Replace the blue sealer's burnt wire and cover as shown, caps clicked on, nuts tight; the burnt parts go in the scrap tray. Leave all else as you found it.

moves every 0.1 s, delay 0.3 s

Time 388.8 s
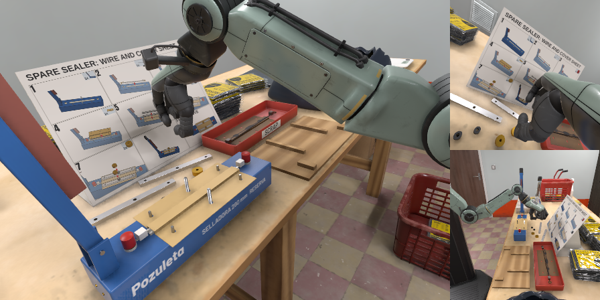C528 R469555381490599503443492582016t522532628i523581630m508553590r487548580e568534322

R497511512t500500499i500498499
R498514508501502501500t500499500i500499500
R498515506t500500499i500499500
R499517504t501505499i501496499m500500498r500500498
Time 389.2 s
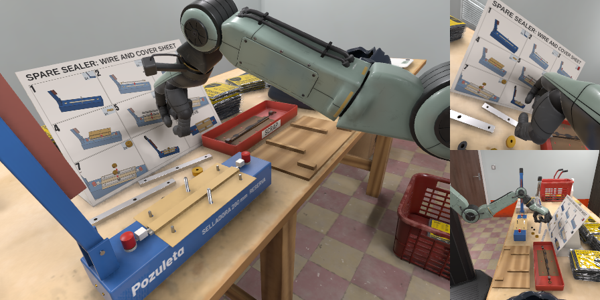C528 R467559389488599503448491585013t522533629i523578631m508552590r487548580e566532326

R499518503t501509497i501492497m500499496r500500496
R500520501t500501501i500501500m500500501r500500501
R500520500m500500502r500500502
R501520500
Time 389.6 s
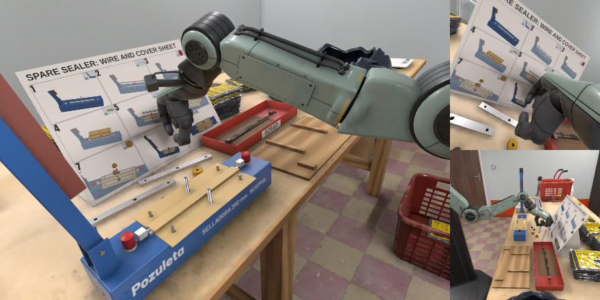C528 R466567392488599504449490585010t522535628i524576630m508552588r487548578e567532326

R501519500
R500513500t500499500
hold
R500500500
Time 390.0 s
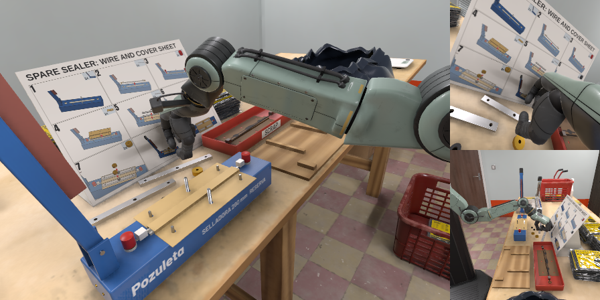C528 R466575392488599504449490585011t522535629i524578630m508552589r487548580e568533326

hold
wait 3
R497506498500501501500
R494512496
R494513495
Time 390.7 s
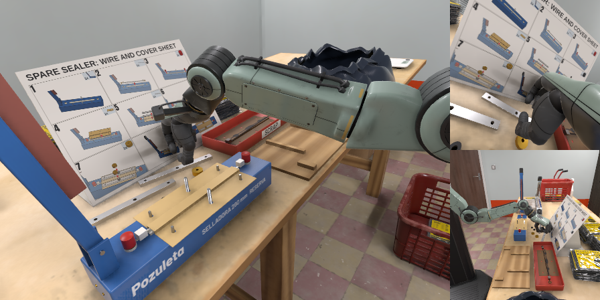C528 R466578392488599504449490585011t522535629i524578630m508552590r487548580e568533325

R496512497
R498512499
R499511499
R500506499
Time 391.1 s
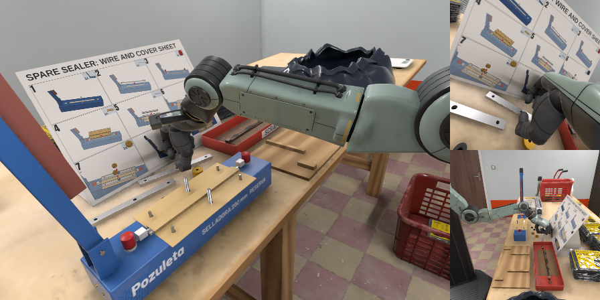C528 R464582391487599504450489586011t522535629i524578630m508552590r487548580e567533325

hold
hold
Rt500504500i500497500
Rt500505500i500496500
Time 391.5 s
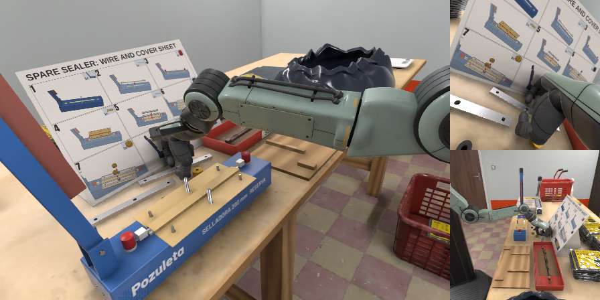C528 R464586390487599505450489586011t522535629i524578630m508552590r487548580e567533325

Ri500495500
Ri501495500
Ri501495500
Rt500501500i501495500
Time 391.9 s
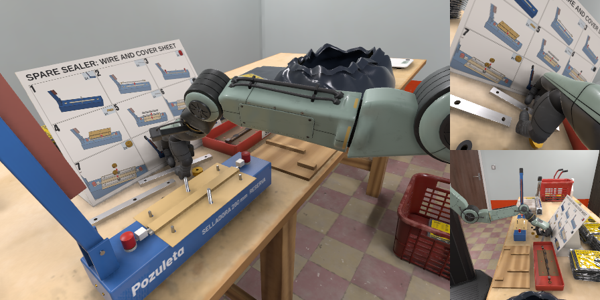C528 R464586390487599505450489586006t522538629i524575630m508552589r487548580e567533325

Rt500497500i499500500
Rt500502498i500497498m500500499r500500499
Rt501506496i501494496m500500496r500500496
Rt501509495i502491495
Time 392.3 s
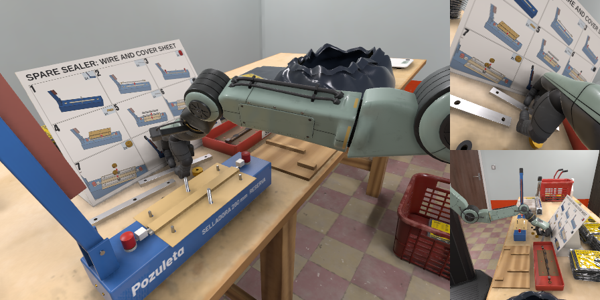C528 R464586390487599505450489586003t522539629i525570631m508552589r487548580e567533325

Rt501508496m500500496r500500496
Rt501510496i502491496m500500496r500500497
Rm500500496r500500497
Ri501490496m500500496r500501497
Rm500500496r500501497
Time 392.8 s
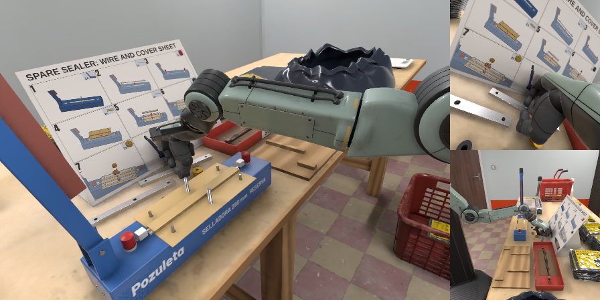C528 R464586390487599505450489586003t522539628i525570630m508552585r487548575e567533325

R500499500
R500498501m500500497r500501497
R500495501
R500492500m500501498r500501498
